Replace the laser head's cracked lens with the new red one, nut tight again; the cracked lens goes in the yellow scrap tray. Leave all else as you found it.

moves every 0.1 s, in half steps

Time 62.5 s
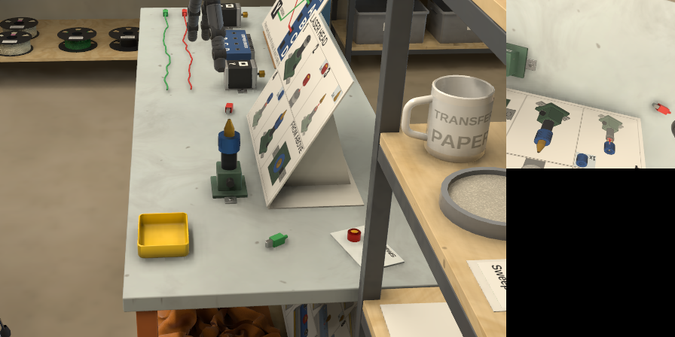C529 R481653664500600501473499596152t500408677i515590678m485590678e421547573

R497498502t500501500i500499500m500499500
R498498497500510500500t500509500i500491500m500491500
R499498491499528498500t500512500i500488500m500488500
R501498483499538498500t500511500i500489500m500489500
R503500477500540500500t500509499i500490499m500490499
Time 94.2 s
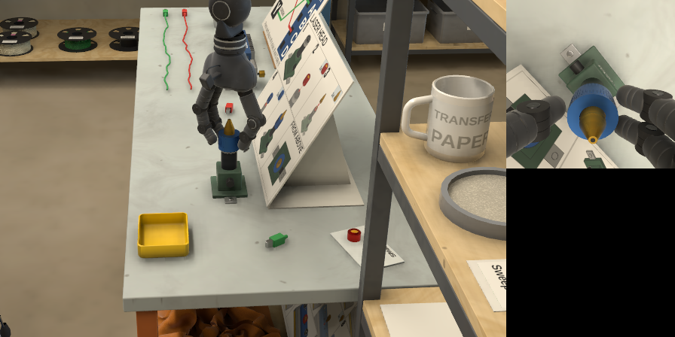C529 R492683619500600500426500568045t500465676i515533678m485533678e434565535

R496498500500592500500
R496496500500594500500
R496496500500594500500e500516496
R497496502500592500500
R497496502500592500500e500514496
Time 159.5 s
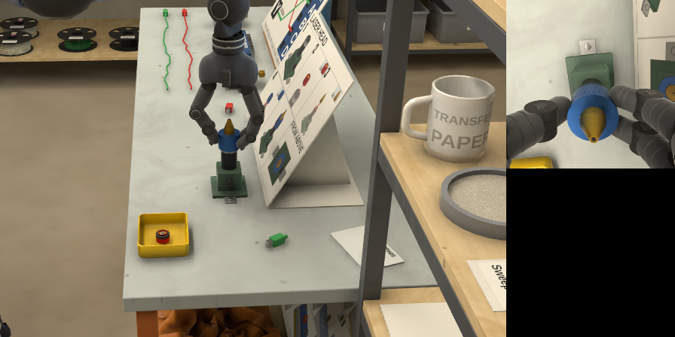C529 R491683620500600500600500492032t500472676i515526678m485527678e433578532

hold
Rt500512496i500490497m500490497e501492502
R497498502500496500500t500506499i500495499m500495499e502482508
R497498502498494501500t500499500i500501500m500501500e503482505
R497498502500488500500t500498500i500502500m500502500e501490502
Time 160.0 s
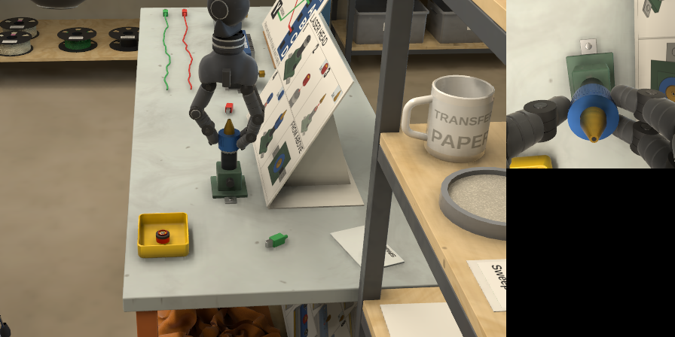C529 R491683620500600500600500495035t500471677i515528678m485528678e433575533

R498500501500458500500t500497500i500503500m500503500
R497498499500424500500t500497500i500504500m500503500e500492504
R497494499500410500500t500496500i500505500m500504500
R497494499500408500500m500503500
R497494499500408500500i500502500e501492502
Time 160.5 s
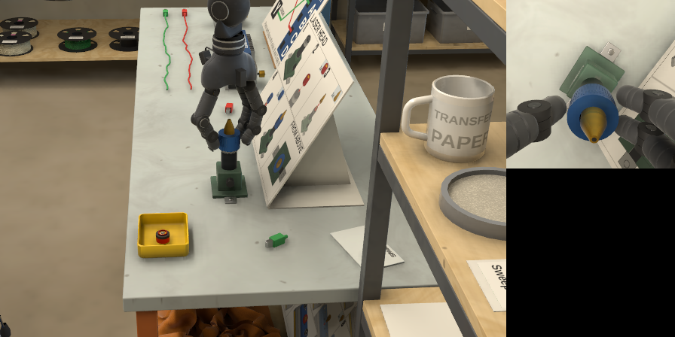C529 R491684619500600500577500564045t500466677i515533678m485533678e433572533

R498496501500408500500
R498496501499406498500e501486506
R498498501497408499500
R499494503500408500500
R498496501500408500500e501492502
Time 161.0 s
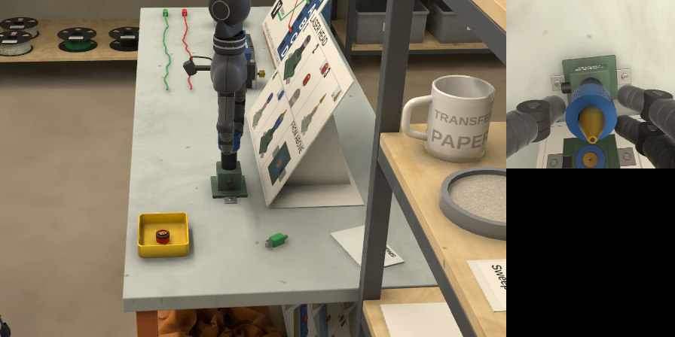C529 R492683619500600500498500600045t500465677i515533678m485533678e433569534

R499498498500408500500
R498496501500408500500
R499498503500408500500e502492503
R499496503499408498500
R498496504499408498500e502488508
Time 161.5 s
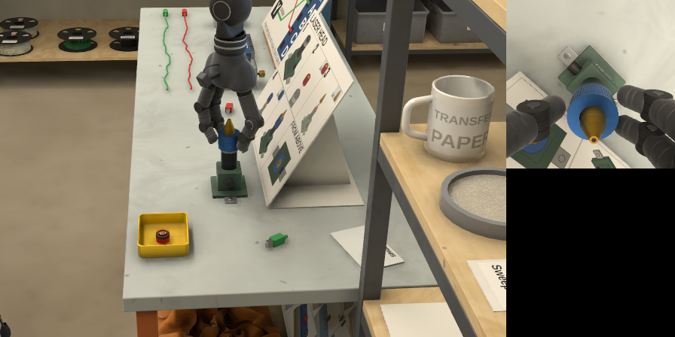C529 R492684619500600500421500562045t500465677i515533678m485533678e434565535

R498496504500408500500
R498494504500408500500
R497496502500408500500e502486508
R497498502500408500500
R498496504499404498500
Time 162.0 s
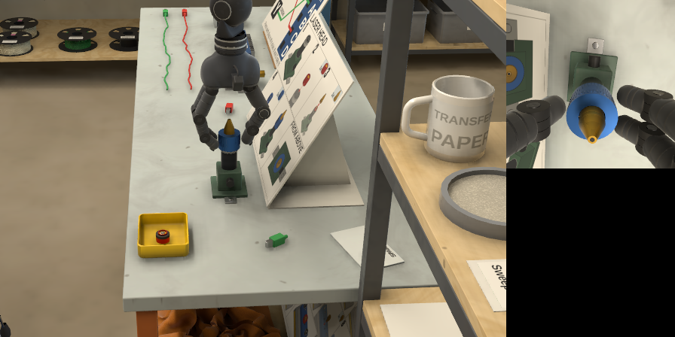C529 R492683619500600500403500477045t500465677i515533678m485533678e434561536

R498496504499406498500e503486510
R497496502500410500500
R497496502500410500500e502500503
R495498503500408500500
R497496502500406500500
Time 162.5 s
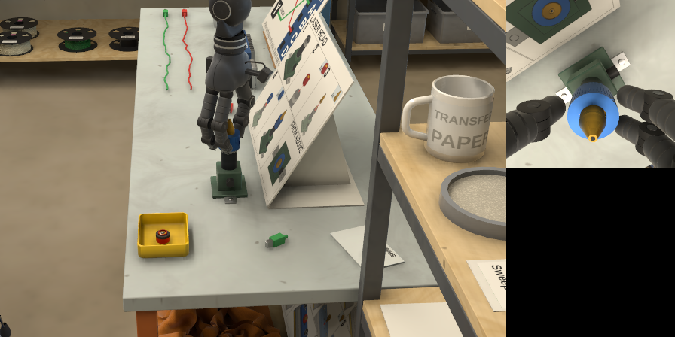C529 R492683620500600500458500409045t500465677i515533678m485533678e434558537

R496496500500406500500
R494496501500404500500
R495496503500404500500e501486506
R497496502500404500500
R497496499499424498500
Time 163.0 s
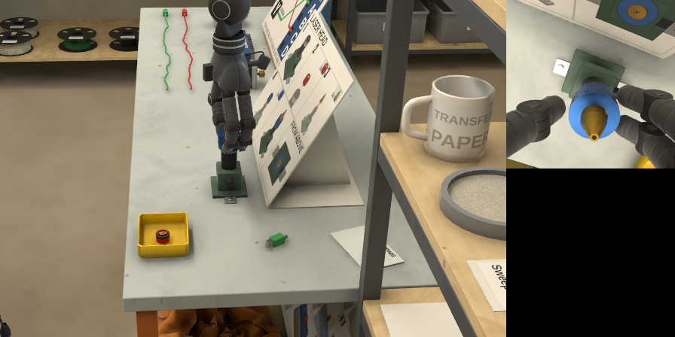C529 R491683620500600500545500411045t500465677i515533678m485533678e434554539

R497496499499462498500
R498496501500490500500
R497498502e502500503
Re502500503
hold
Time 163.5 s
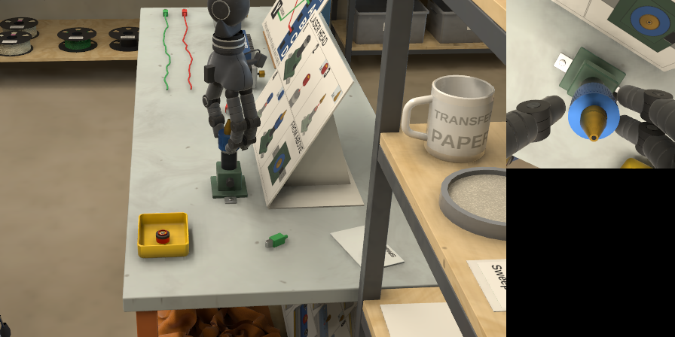C529 R491683620500600500554500416045t500465677i515533678m485533678e434553539

Rt500505500i500494500m500494500
hold
Rt500505500i500494500
Rt500505500i500499500m500494500
Rt500501500i500498500m500499500
Rt500505498i500494498m500495498
Rt500510496i500490497m500492497
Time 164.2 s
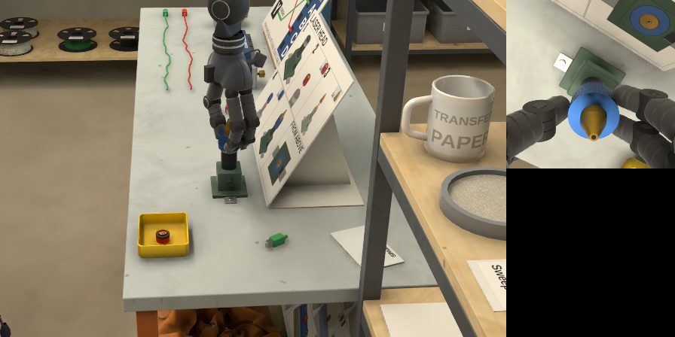C529 R491683620500600500554500416036t500470677i515529679m485528679e434553539

Rm500491497
R498496501500518500500t500510497
R499496503500556500500i500490498
R499496503500584500500e501518495
R499496503500592500500t500511497i500490497m500491498
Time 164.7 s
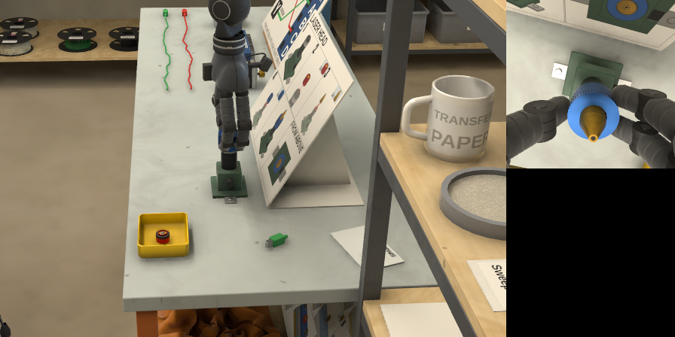C529 R491683620500600500519500402033t500471676i515528678m485527678e434555538

R498496501500594500500t500513496i500488497m500490497
R498496501499594498500t500514495i500488496m500489497e501520495
R498496501499594498500
R498496501500594500500e501514497
R497496499500594500500t500514496
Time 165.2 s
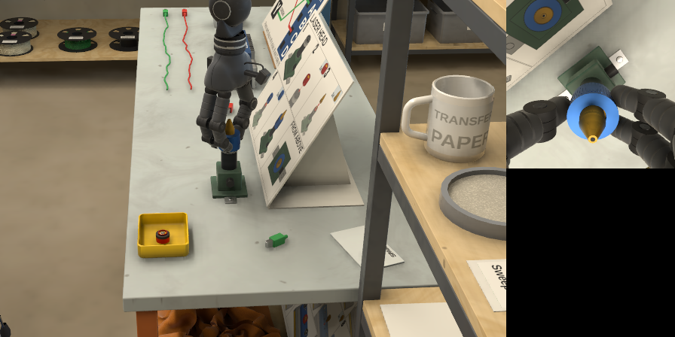C529 R492684620500600500434500425033t500471676i515527678m485526678e434560537

R497496499500594500500
R497496499500594500500e499520491
R497496499499594498500
R497496499499594498500e501514497
R497496499500594500500
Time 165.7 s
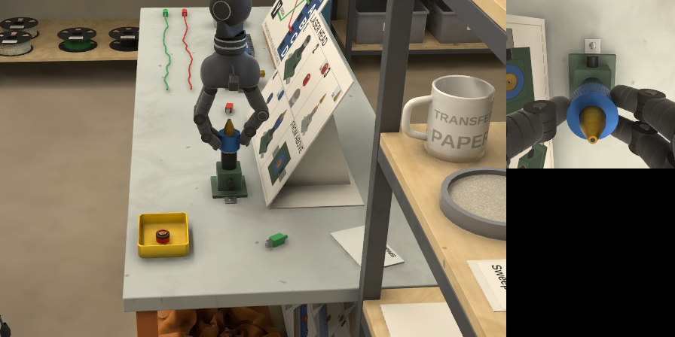C529 R492684619500600500400500505033t500471676i515527678m485526678e434564535

R496496500500594500500
R495496499500592500500e499516494
R495496499500594500500
R496496500500594500500e500514496
R496496500500594500500
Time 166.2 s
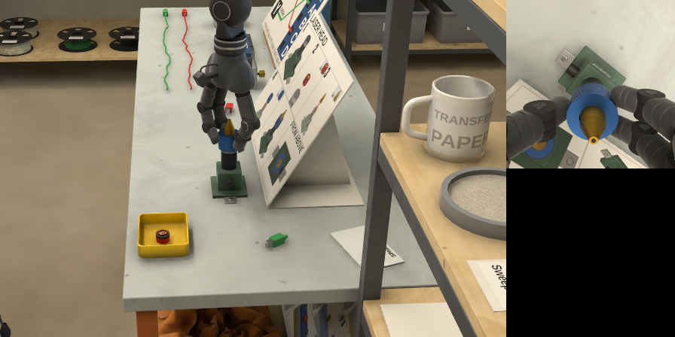C529 R492684619500600500442500582032t500471676i515527678m485526678e433568534

R494496501500594500500e500514496
R494496501500594500500
R494498501500592500500e500510500
R494496501500594500500
R494496501500594500500
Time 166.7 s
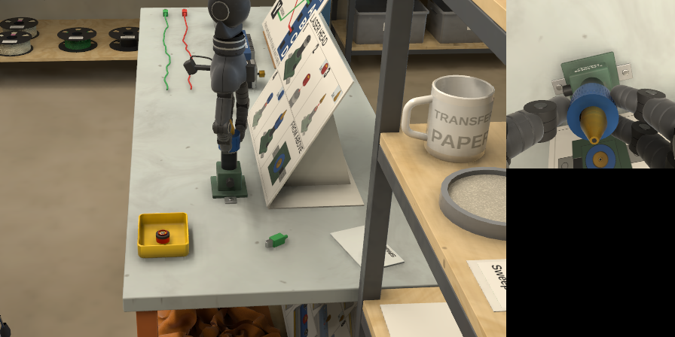C529 R492684619500600500529500596032t500472676i515527678m485527678e433571533

R495498503500594500500
R495498503500594500500e502512499
R495498503500594500500
R495498503500592500500
R495498503502592499500e498512497
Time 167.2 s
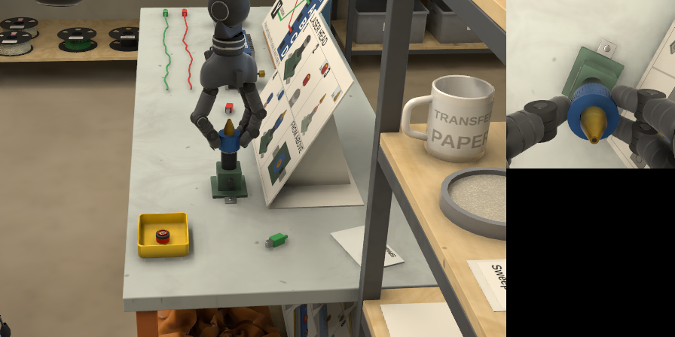C529 R491684619500600500590500544032t500472676i515527678m485527678e433574533

R495498503502594499500
R497498502500572500500
R497498502500532500500
R497498502500508500500
hold
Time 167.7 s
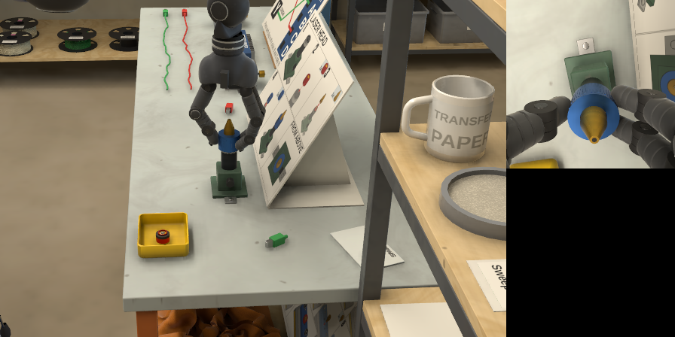C529 R491684619500600500599500486032t500472676i515527678m485527678e433576532

hold
R497496502500498500500t500507498i500494499m500494499e500494500
R497496502500496500500t500501500i500499500m500499500e501486502
R497498502500496500500t500498500i500501500m500501500e501482506
R497498502500490500500t500497500i500503500m500503500e501482506
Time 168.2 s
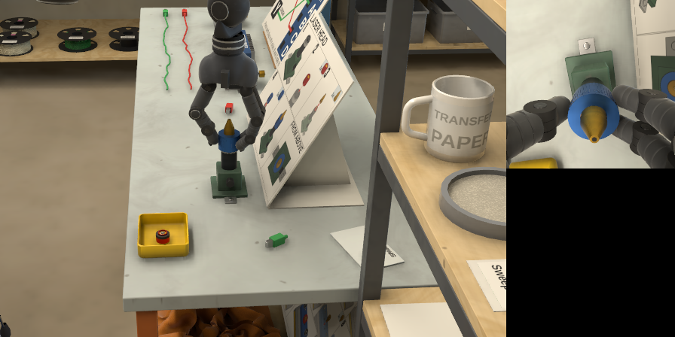C529 R491684619500600500599500488034t500471676i515528678m485528678e433572533

R497496502500458500500t500496500i500504500m500504500e500492500
R498494501500424500500
R497498499500408500500e500494500
R497498499500406500500t500498500m500502500
R498496501500408500500e500488504
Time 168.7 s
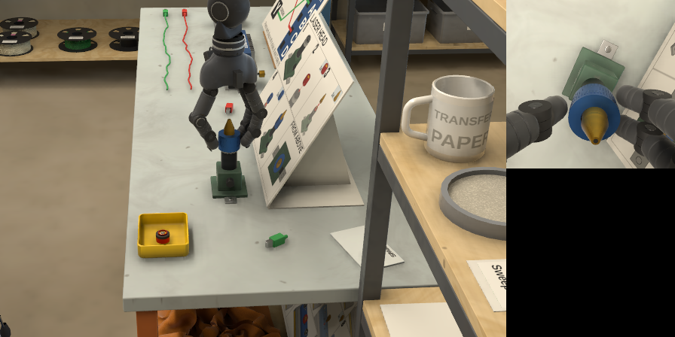C529 R491684619500600500585500553043t500467677i515532678m485532678e433570533

R498496501500408500500
R498494501499408498500
R500494500499408498500e501492502
R500498500500406500500
R498498501500406500500e502486508
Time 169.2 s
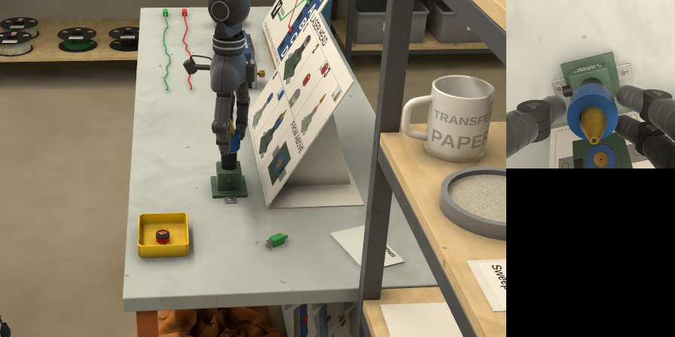C529 R492684619500600500512500599045t500466677i515533678m485533678e433566534

R498498501498406501500
R499494503500408500500
R497496502500408500500e500488504
R498496501500406500500
R499494503499406498500
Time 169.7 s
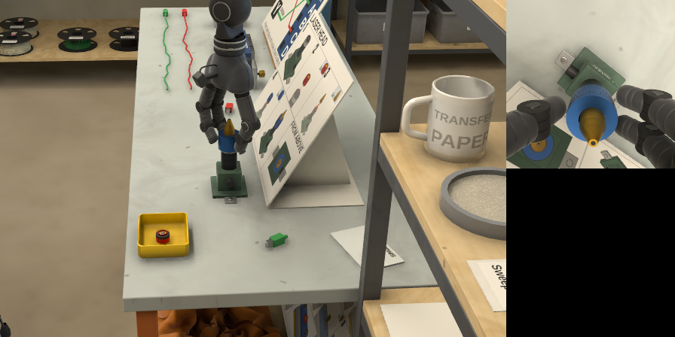C529 R492684619500600500429500570045t500466677i515533678m485533678e434562536

R498496504499408498500e503492505
R498498504500410500500
R498498504500414500500
R497496502500412500500
R497494502500410500500
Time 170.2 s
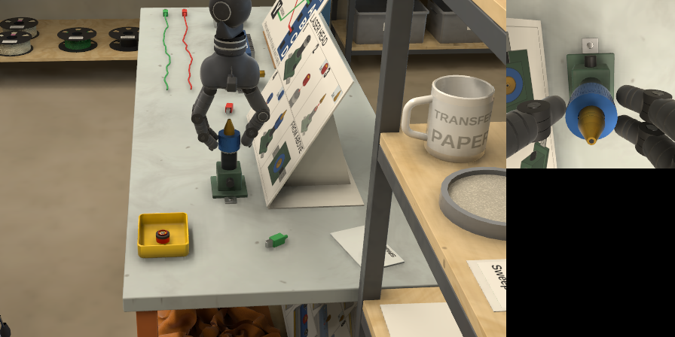C529 R492684619500600500400500491045t500466677i515533678m485533678e434559537

R497496502500408500500
R497498502500408500500
R497498502500408500500e502488508
R497496502499406498500
R495494503499406498500e501482509
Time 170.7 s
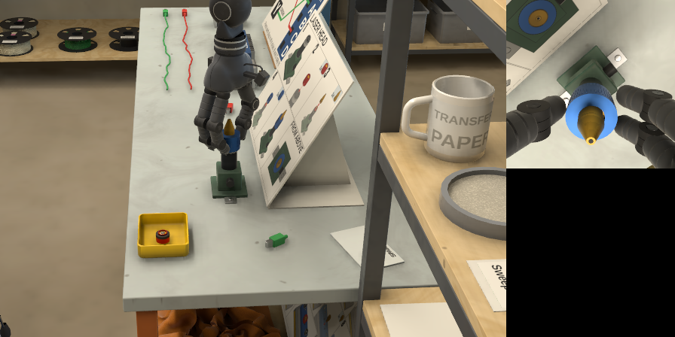C529 R492684620500600500445500417045t500466677i515533678m485533678e434556538

R495496503500408500500
R497496502500408500500
R497498499500408500500e502484511
R496498500500406500500
R497494502500410500500
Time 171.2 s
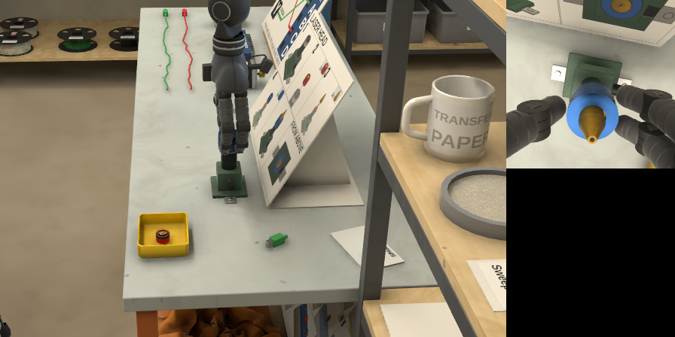C529 R491684620500600500531500405045t500466677i515533678m485533678e434550541

R497496502500444500500
hold
R497496502500498500500
hold
Rt500503500i500496500m500496500
Rt500505500i500494500m500494500
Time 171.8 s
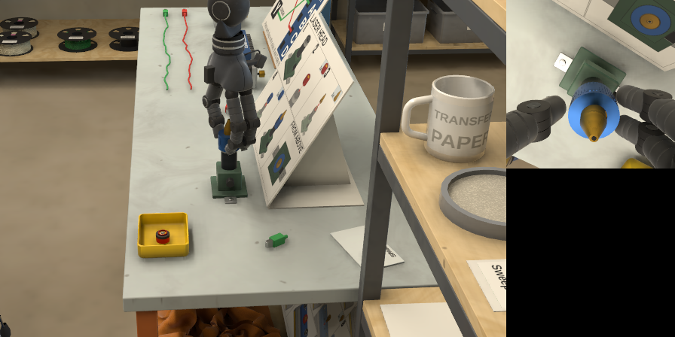C529 R491684620500600500554500416044t500466677i515532678m485533678e434549541

hold
Rt500505500i500499500m500494500
Rt500505500m500499499
Rt500504499i500494499m500496499
Rt500508497i500490497m500492497
Rt500509497i500489497m500490498
R498498501500504500500t500510497i500489497
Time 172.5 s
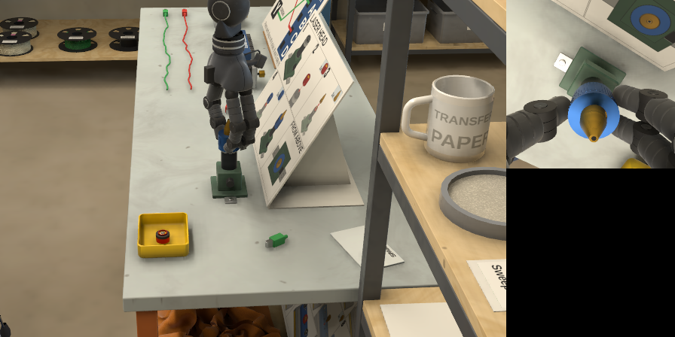C529 R491684620500600500554500416034t500472676i515529678m485528678e434549541

R498496501500536500500m500491498
R497496502500572500500e503516498
R498498501500590500500m500491497
R498498501499594498500t500512496i500488497m500490497
R498496501499594498500t500515495i500487496m500488496e501520495
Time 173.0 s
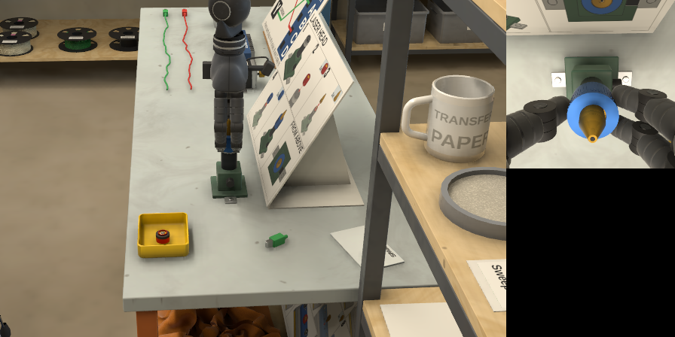C529 R492684620500600500492500400033t500471676i515528678m485527678e434553539

R498496501500594500500m500489497
R498496501500594500500
R500496500500594500500e502518496
R499498498500592500500
R497498499499592498500
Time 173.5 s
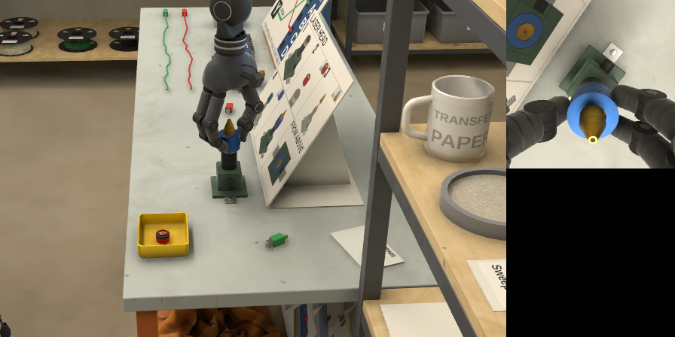C529 R492684620500600500417500444033t500472676i515528678m485527678e434558538

R496496498499594498500e500520493
R496498498500594500500
R496498498500592500500e501514497
R496496498500592500500
R495498499500594500500
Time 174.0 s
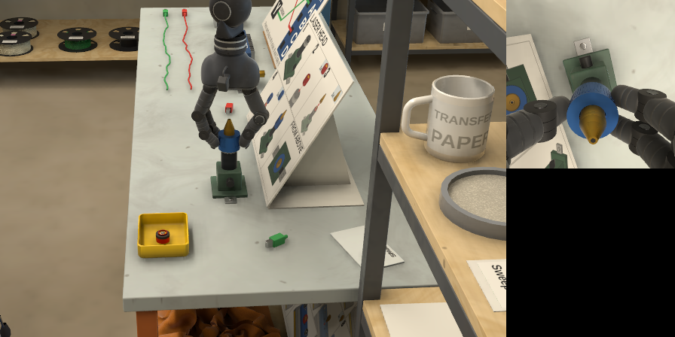C529 R492684619500600500405500531033t500471676i515528678m485527678e434562536

R495498499500592500500
R495498499500594500500e501514497
R495498499500594500500
R493498500500594500500
R493498500500594500500e500518496
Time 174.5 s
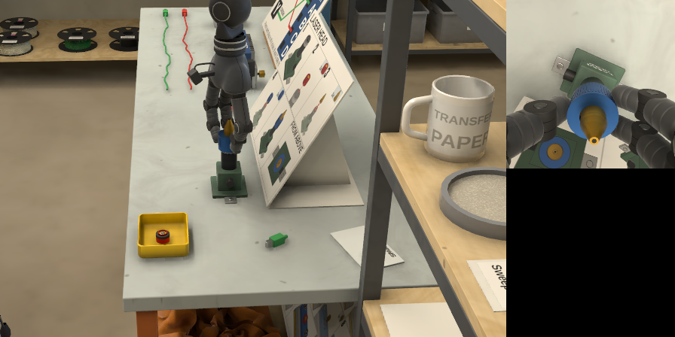C529 R492684619500600500466500594033t500472676i515528678m485527678e433566534

R493498500500592500500
R491498501500594500500e500516496
R491498501500594500500e501514497
R492498502500592500500e501514497
R492498502500592500500e500512500
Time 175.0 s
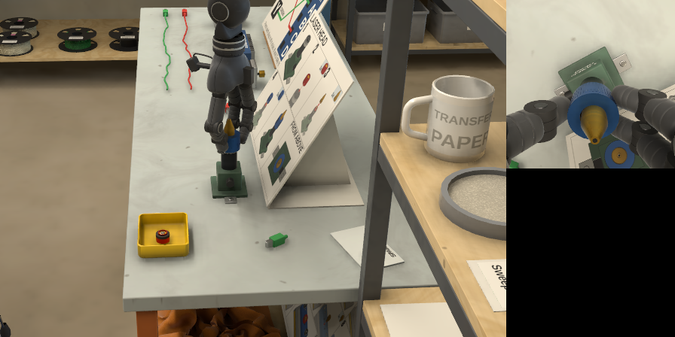C529 R492684619501600500552500585033t500472676i515528678m485527678e433569533

R492498502501594502500e501512502
R493498504501594502500
R493498504500592500500
R495498503500594500500
R496498505500588500500e502514499
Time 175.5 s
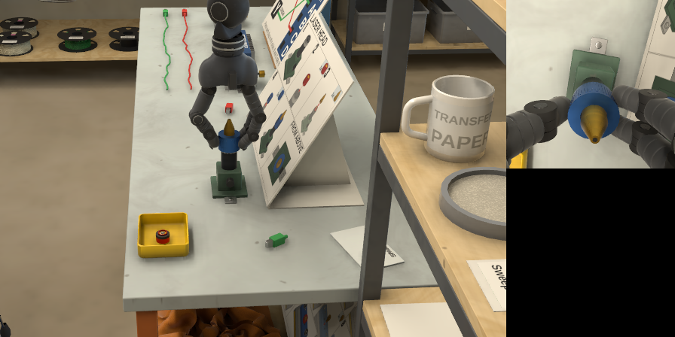C529 R491684619500600500599500512033t500472676i515528678m485527678e433573533

R496498505500554500500
hold
hold
hold
R497498502500498500500t500507498i500493499m500494499e500496500
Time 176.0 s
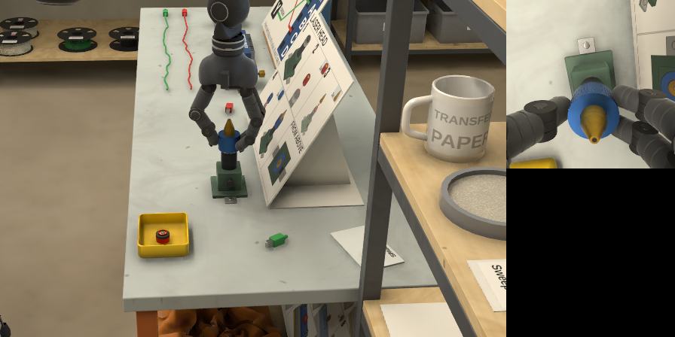C529 R491684619500600500599500488033t500472676i515528678m485527678e433573533

R497498502500496500500t500501500i500499500m500499500e501488502
R497498502500494500500t500498500i500501500m500502500e501482506
R497498502500488500500t500497500i500503500m500503500e501484506
R497498502500458500500t500496500i500504500m500504500
R497496502500424500500e500492500
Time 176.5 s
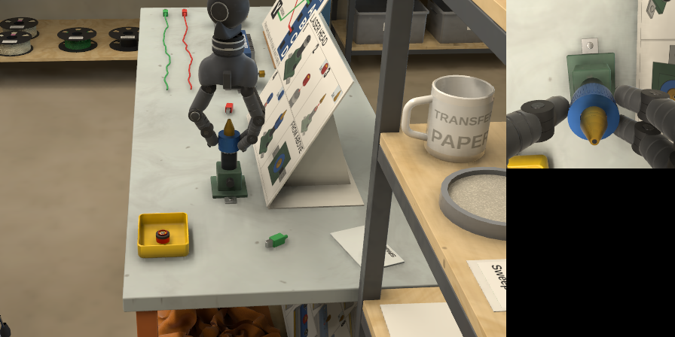C529 R491684619500600500600500504039t500469676i515531678m485530678e433569534

R497498499500410500500m500503500
R497494499500408500500t500498500e501486506
R497496499498408501500
R500494500500406500500
R500496500500406500500e500494500
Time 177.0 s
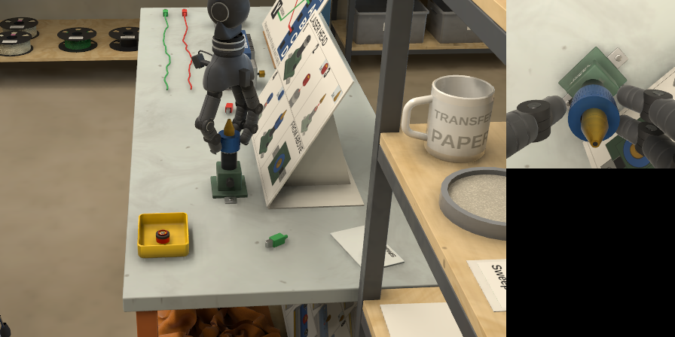C529 R491684619500600500560500580045t500466676i515533679m485533679e433566534

R498496501500408500500
R498496501500408500500e501486506
R498498501500408500500
R499496503499406498500
R499496503499406498500e503486510
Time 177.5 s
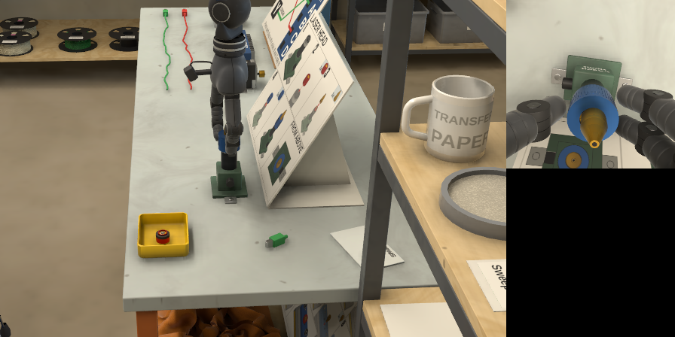C529 R492684619500600500474500597045t500466676i515533679m485533678e433562535

R499496503500408500500
R499496503500408500500
R498496501500412500500
R497496502498414501500
R497498502500412500500
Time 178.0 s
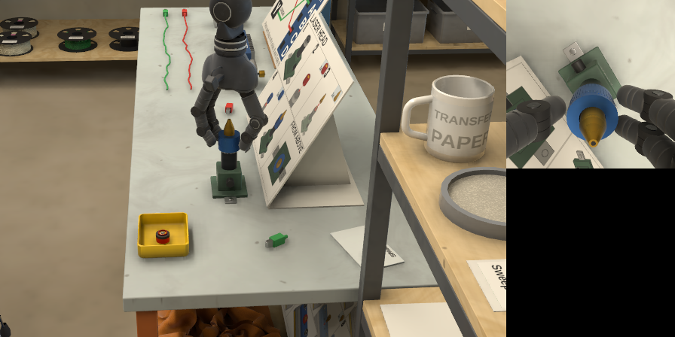C529 R492684619500600500409500543045t500466676i515533679m485533678e434559537

R498498504500408500500
R498496504499408498500e502488508
R498496504499408498500
R495494503500408500500
R495496503500408500500e501488506
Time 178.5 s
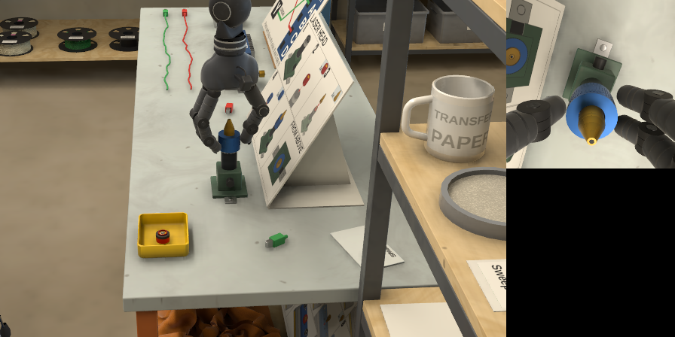C529 R492684620500600500410500456045t500466676i515533679m485533679e434555539

R497498502500406500500
R498496504500406500500e503482512
R497496502500408500500
R497496502500408500500
R496496500500408500500e502484511
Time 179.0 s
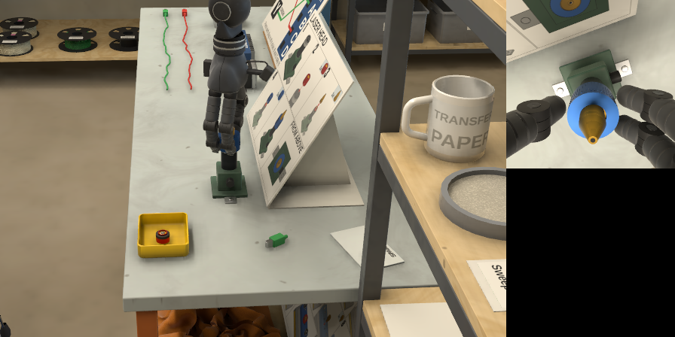C529 R492684620500600500478500402045t500466676i515533679m485533678e434550541

R496496500500406500500
R497496502500406500500
R496496500500412500500e502486511
R496496500500444500500
R497496502500480500500
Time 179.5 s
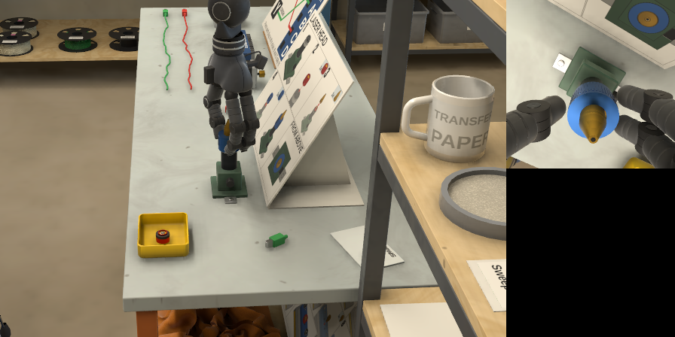C529 R491684620500600500553500415045t500466676i515533679m485533678e434545543

hold
hold
Rt500503500i500496499m500496499
Rt500505500i500494499m500494499
Ri500494500m500494500
Rt500505500i500495500m500495500
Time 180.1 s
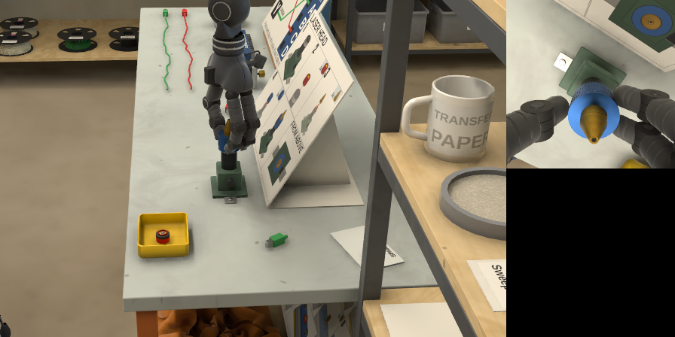C529 R491684620500600500555500416037t500470676i515529678m485529678e434545544

Rt500505500i500501500m500500501
Rt500501500i500499500m500499500
Rt500505499i500495499m500495499
Rt500510496i500489497m500490497
R497498502500504500500t500514495i500487496m500487496
R497496502499536498500e501538483
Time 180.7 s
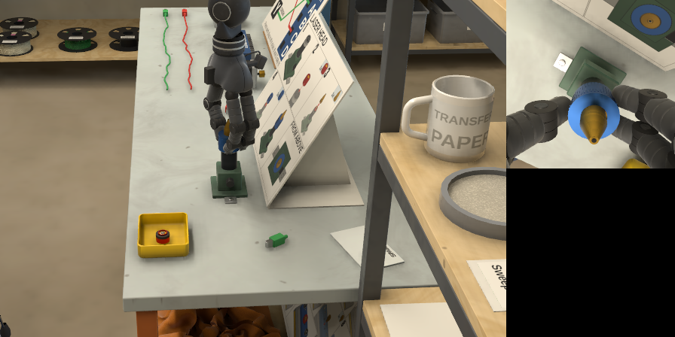C529 R491684620500600500550500413032t500473676i515528678m485527678e434545544

R498496501499574498500t500514496i500487497
R498496501500590500500m500488497
R498496501500594500500
R498496501500594500500
R498496501500594500500e501518495
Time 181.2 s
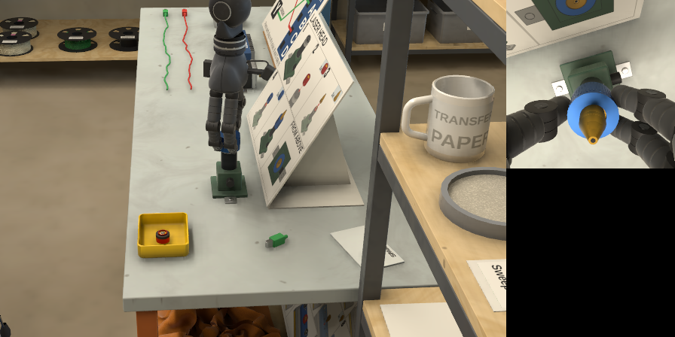C529 R492684620500600500467500406032t500472676i515527678m485526678e434554539

R498496501499594498500
R498496501499594498500
R497496499500592500500e500520493
R497496499500594500500
R497496499500594500500
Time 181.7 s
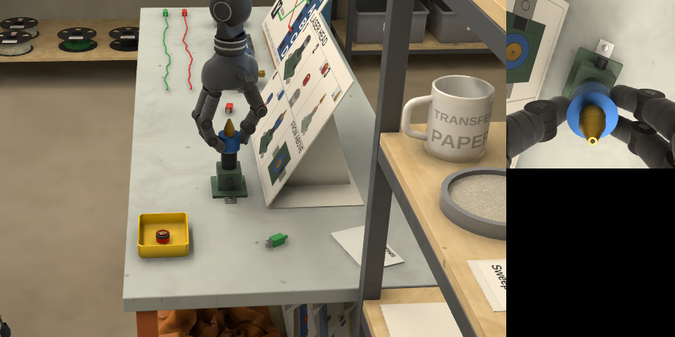C529 R492684620500600500405500468032t500472677i515527678m485526678e434559538

R497496499500592500500e500508496
R496496498499588498500e501498502
R496496498499586498500
R496496498500588500500e500516496
R495496499500592500500
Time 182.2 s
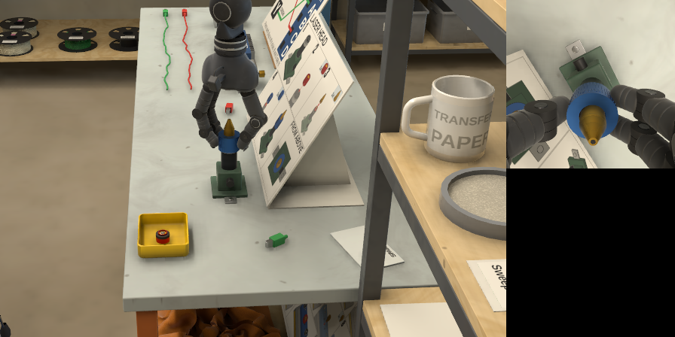C529 R492684619500600500414500551032t500472677i515527678m485526678e434561536

R495496499500594500500
R495496499500594500500e501514497
R493496500500592500500
R493496500500594500500
R493496500500594500500e501514497
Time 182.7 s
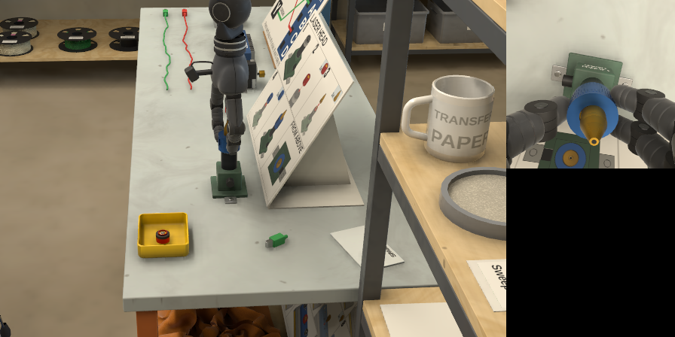C529 R492684619500600500488500599032t500472677i515527678m485526678e433565535

R493496500500592500500
R492496502500592500500
R492496502500592500500e501516497
R492496502500594500500e501514497
R492496502500594500500e501516497
